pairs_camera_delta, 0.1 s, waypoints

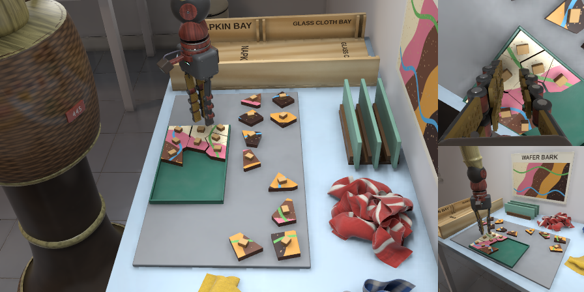R -34 -75 1186, 9 77 63, 58 47 -66, 22. Camera 768, -9 -77 -64

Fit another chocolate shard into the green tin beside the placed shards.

position x=+40 y=-29 z=+29 rotation rx=+0.8 ry=+1.4 rz=+0.9
